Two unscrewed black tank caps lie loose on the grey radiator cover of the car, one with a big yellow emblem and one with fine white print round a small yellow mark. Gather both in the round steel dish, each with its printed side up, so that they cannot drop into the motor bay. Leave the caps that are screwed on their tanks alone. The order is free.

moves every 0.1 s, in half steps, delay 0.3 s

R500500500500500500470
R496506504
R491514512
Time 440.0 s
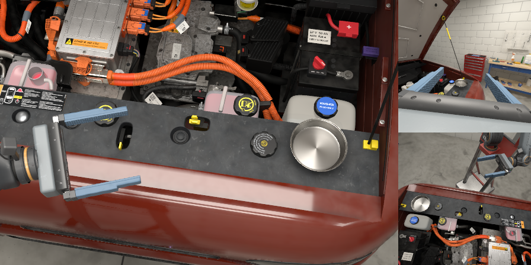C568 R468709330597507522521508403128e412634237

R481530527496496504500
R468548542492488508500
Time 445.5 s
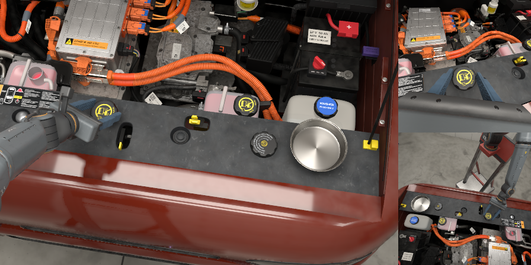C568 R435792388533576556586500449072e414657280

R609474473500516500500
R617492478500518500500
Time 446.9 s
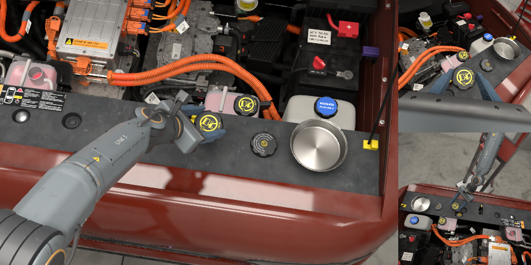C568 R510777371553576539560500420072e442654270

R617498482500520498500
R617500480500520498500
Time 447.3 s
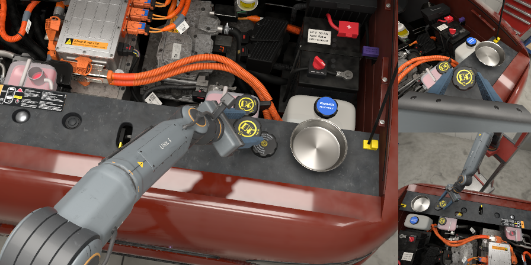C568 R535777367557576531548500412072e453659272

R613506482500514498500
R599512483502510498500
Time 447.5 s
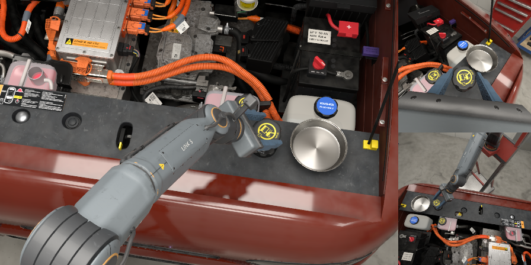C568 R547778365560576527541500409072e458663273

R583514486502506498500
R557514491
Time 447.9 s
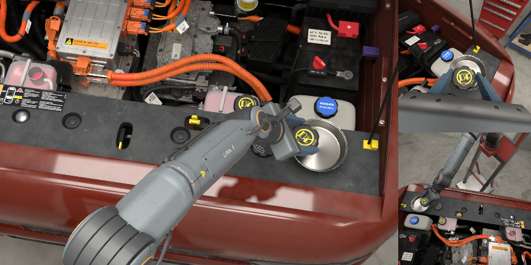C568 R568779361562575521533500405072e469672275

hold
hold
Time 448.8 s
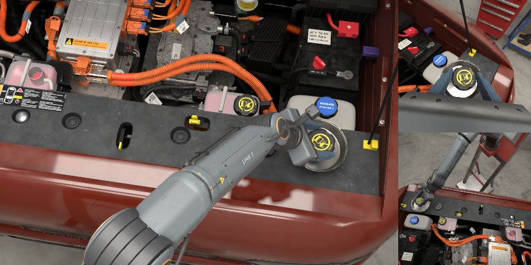C568 R579783360563575521531500405072e474677275

R502534504
R502524502
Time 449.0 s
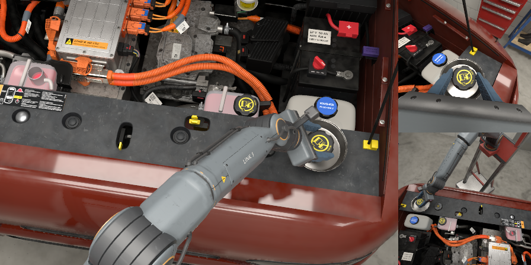C568 R579788361563575521531500405072e475679277

R500514502
R500506500
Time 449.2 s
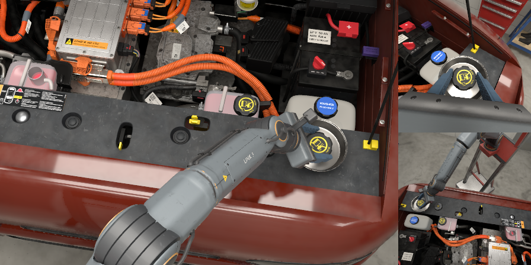C568 R579792361563575521531500405072e476682278

hold
hold
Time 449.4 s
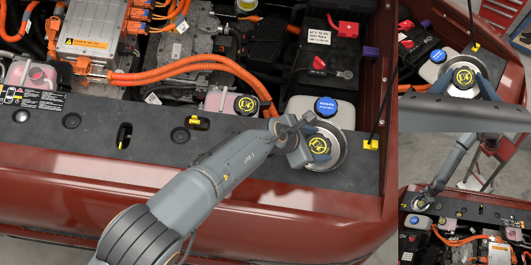C568 R580794361563575521531500405072e477684279

R500504500500500500511
hold
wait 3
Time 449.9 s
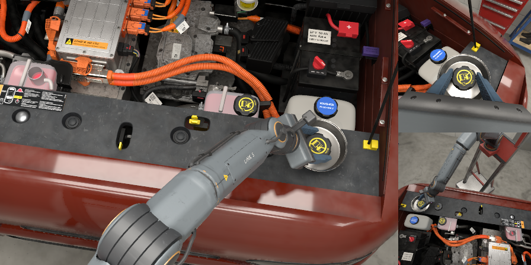C568 R580794361563575521531500405072e477684279

hold
R500486500
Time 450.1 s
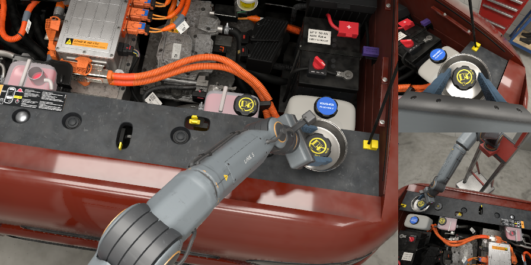C568 R579795362563575521531500405083e477685279

R498470500500500500515
R490446499
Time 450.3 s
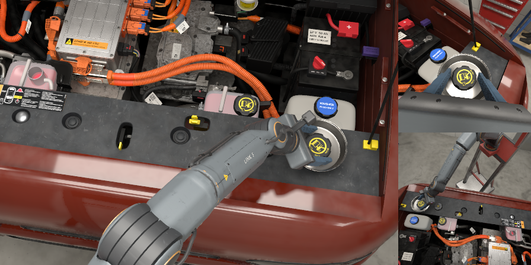C568 R580795362563575521531500405083e477685279

R478430499
R452430502500496500500
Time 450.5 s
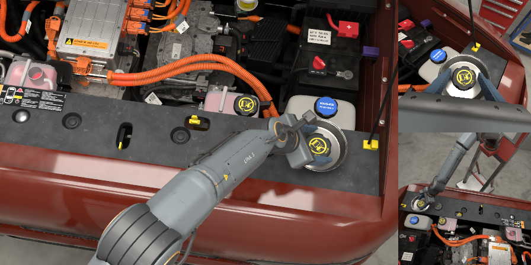C568 R580794362563575521531500405083e477684279

R426448502500492500500
R404472503500488500500
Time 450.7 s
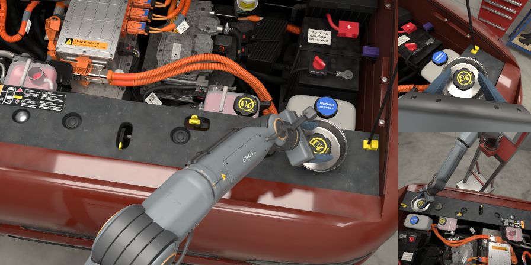C568 R579789361563575521531500405083e475681278

R394492501500488500500
R392510501500488500500
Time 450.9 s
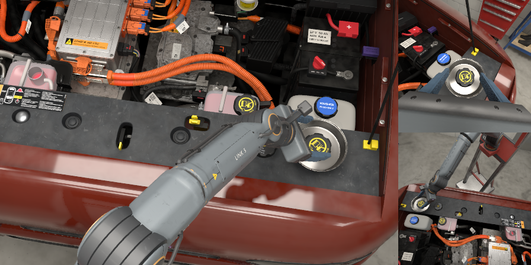C568 R572780362563575522533500406098e472675276

R400518501500490500500
R424524500498494502500
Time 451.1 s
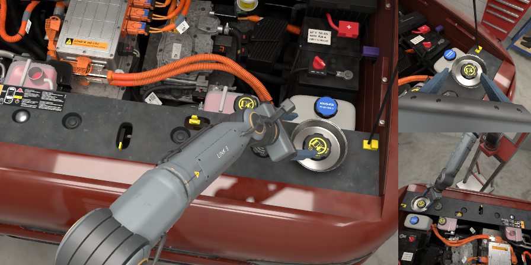C568 R565778362562574524536500407098e466668274

R446526501498496502500
R472518501
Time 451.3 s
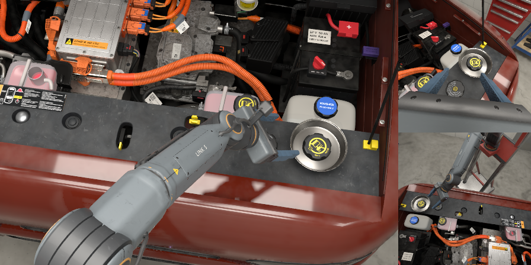C568 R553778362561574527540500408098e461664272

R490506499
hold
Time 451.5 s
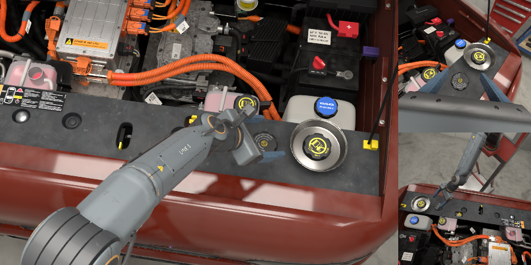C568 R543781362560574528543500410098e457662272

hold
hold
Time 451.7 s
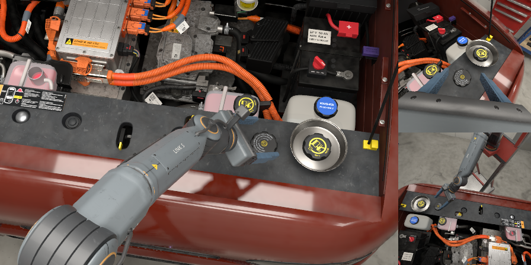C568 R541783362560575529543500410098e456661273

R504510502
R508522506
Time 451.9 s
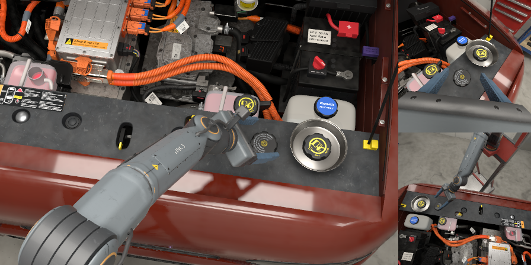C568 R541783362560575529543500410098e456661273

R511542511
R513552513
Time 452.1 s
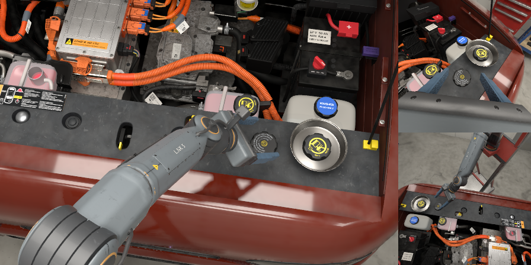C568 R541783362560575529543500410098e456661273

R511552511
R510542506
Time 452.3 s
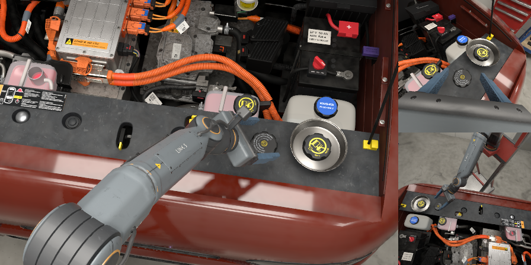C568 R542786363560575529543500410098e457663274

R506528504
R504518502500500500460
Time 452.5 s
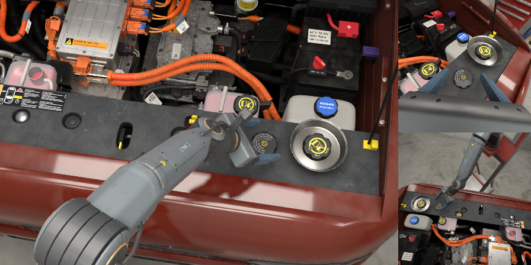C568 R543792364560575528543500410098e459667277

R500508500502500500460
R500504500500500500460
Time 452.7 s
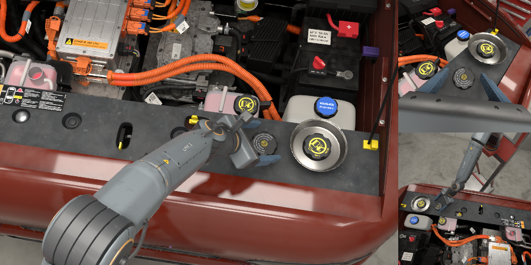C568 R544796365560575528543500410098e461670279

R500502498500500500500
R500500500500500500460
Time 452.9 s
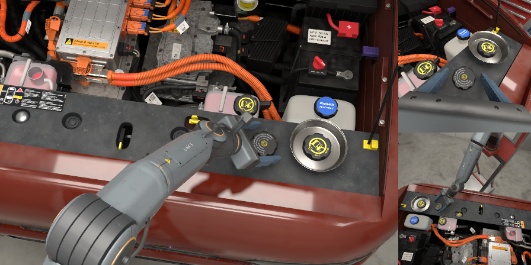C568 R545798365560575529543500410098e461671280

R500500498500500500460
R500500500500500500490
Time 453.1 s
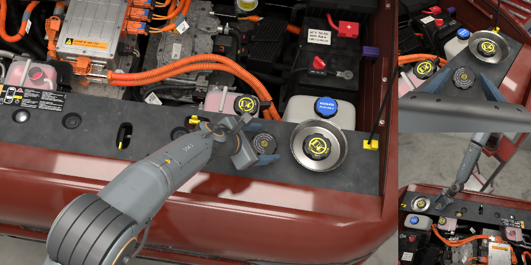C568 R545798365560575529543500410088e461671280

R500500500500500500490
R500500500500500500490
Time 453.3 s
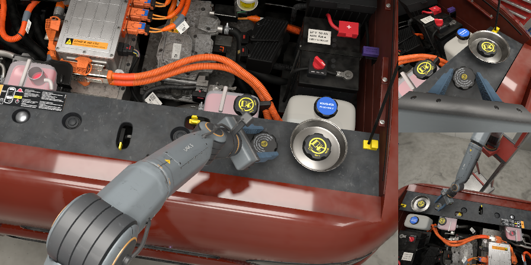C568 R545798365560575529543500410071e461671280

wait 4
R500488500
R500470500
R506442498500502500500
R514422497500504500500
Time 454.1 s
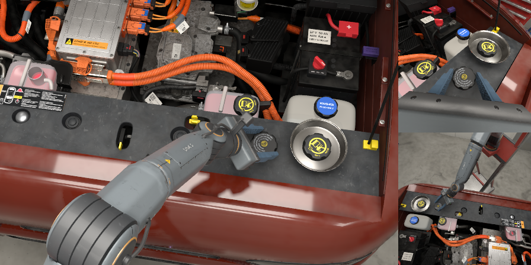C568 R545798365560575529543500410071e461671280

R532420494500506500500
R552432493500508500500
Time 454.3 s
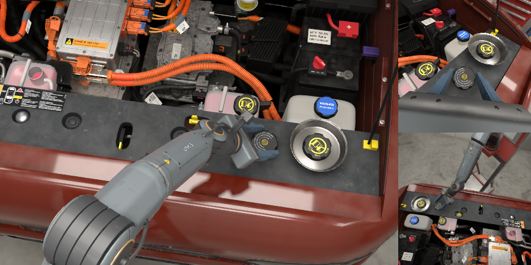C568 R545795365560575529543500410071e461670279

R579458490500510498500
R597482489500510498500
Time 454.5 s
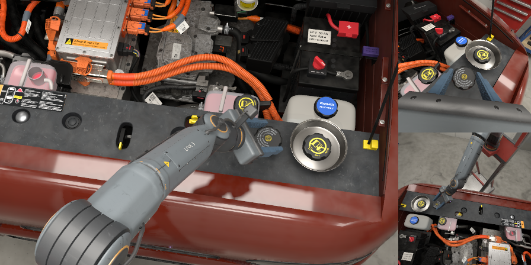C568 R546787364560575528542500409071e460666276

R601504489500510498500
R595512491502510496500
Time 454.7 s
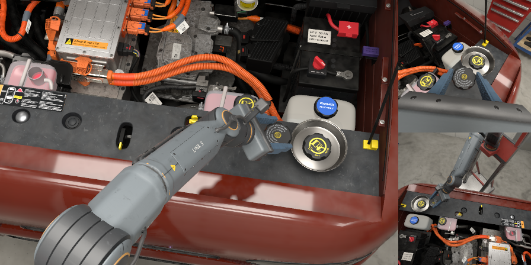C568 R553779363561575526539500408071e460665274

R572518494
R550518495
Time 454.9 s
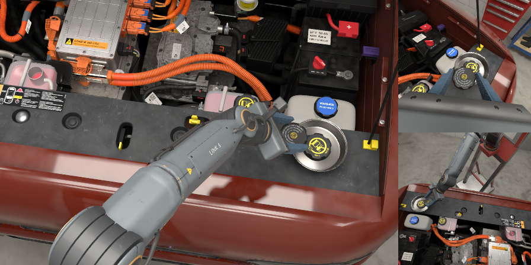C568 R561778363562575524536500407071e464667274

R524510497
hold
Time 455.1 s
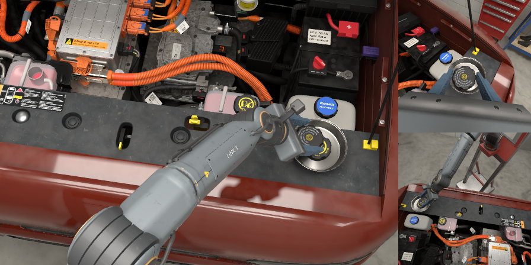C568 R573780361564574522532500405071e469672275

hold
hold
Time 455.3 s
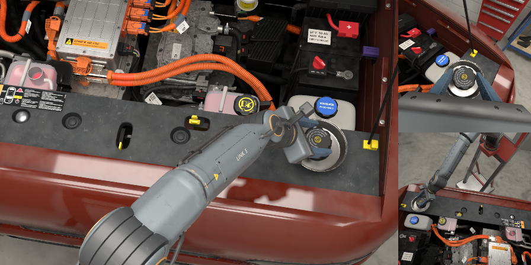C568 R576781361564574522532500405071e472675276

hold
R502512500
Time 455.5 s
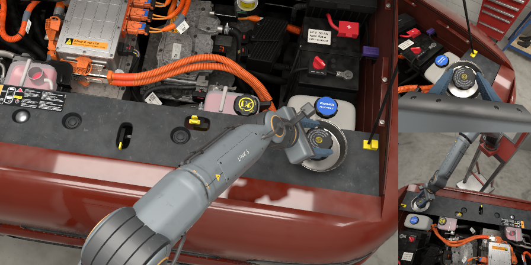C568 R577782361564573522532500405071e473676276

R506524502
R508536502
R508536502
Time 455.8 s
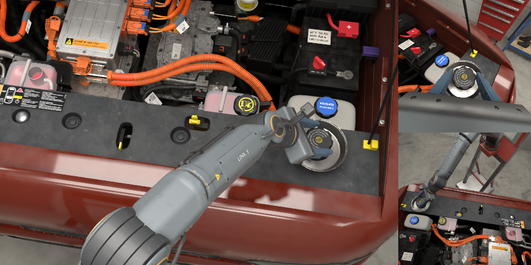C568 R577782361564573522532500405071e473676276

R506530502
R504520502
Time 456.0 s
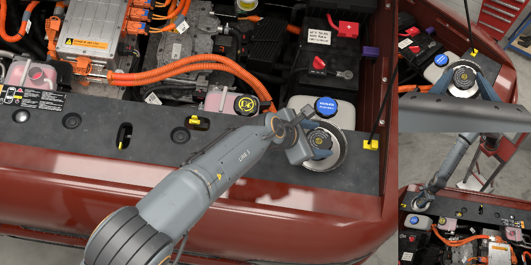C568 R578784361564573522532500405071e474678276

hold
hold
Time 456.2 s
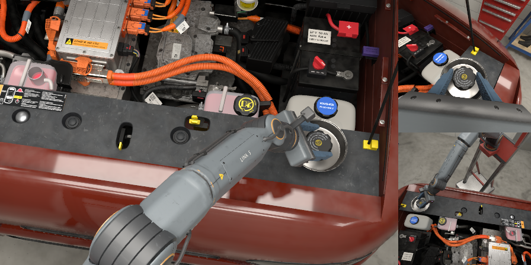C568 R579788361564573522532500405071e475680278

hold
R500502500500500500510
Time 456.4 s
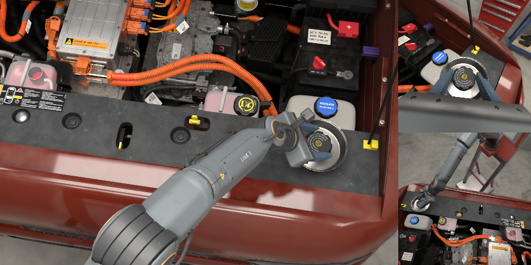C568 R579790362564573522532500405071e476682278

hold
hold
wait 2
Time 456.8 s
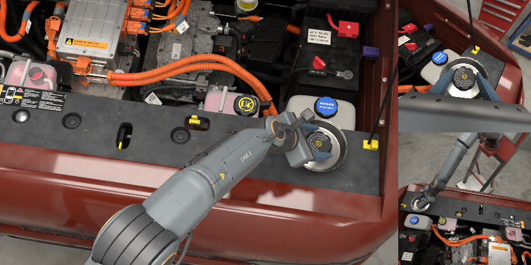C568 R579790362564573522532500405071e476682278

hold
R500492500
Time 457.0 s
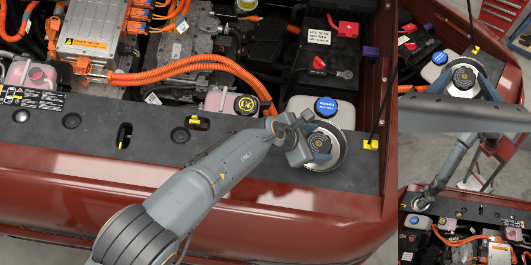C568 R579791362564573522532500405081e476682278

R498480498
R492458496500500500540
R484434495500502500540
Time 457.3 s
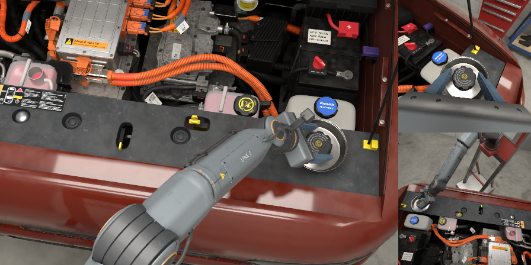C568 R579791362564573522532500405081e476682278

R470416491500502500540
R453408486500500500540
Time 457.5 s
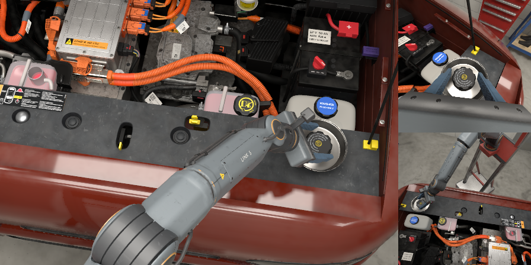C568 R579789362564573522532500405081e475681278

R441410479
R437422479
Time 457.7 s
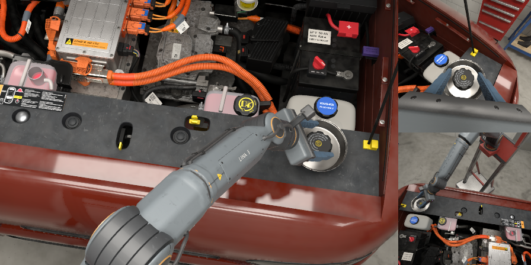C568 R578783361565573522532500405088e473677276

R445442481
R457458486500500500500
